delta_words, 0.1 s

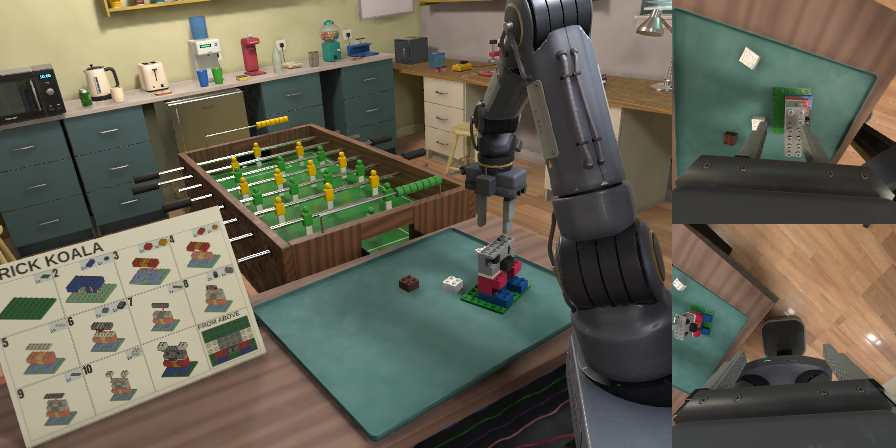R 642 262 867, 0 100 0, 96 0 -28, 110. L 279 487 1006, 0 100 0, 69 0 -73, 48. Base. Camera 642, -4 41 91, 100 10 0

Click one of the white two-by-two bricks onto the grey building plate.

R away 1 L right 3 up 5 away 50 cw 7 B500500500
